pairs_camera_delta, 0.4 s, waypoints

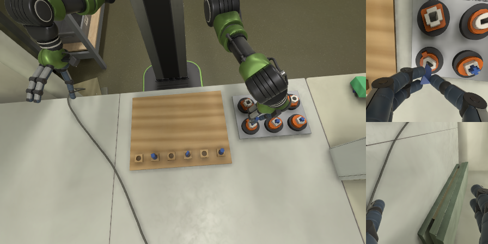R -407 -83 577, -12 97 20, -15 18 -97, 126, tips 0 -75 146, 12 74 147, -12 74 147. L 273 -15 657, -1 36 93, 100 -4 2, 8, tips 0 13 145, 12 -11 147, -12 -13 146. Base. Camera 742, -6 -35 -93

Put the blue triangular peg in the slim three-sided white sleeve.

R: position x=+0 y=+0 z=+0 rotation rx=+0.0 ry=+0.0 rz=+0.0 index index_x=+0 index_y=+0 index_z=+0 middle middle_x=+0 middle_y=+0 middle_z=+0 | L: position x=+4 y=+0 z=+5 rotation rx=+0.1 ry=-0.3 rz=-1.7 grip=-8 thumb thumb_x=+0 thumb_y=-8 thumb_z=-3 index index_x=+0 index_y=+8 index_z=-3 middle middle_x=+0 middle_y=+6 middle_z=-2 | base forward=+0 left=+0 turn_left=+0.0
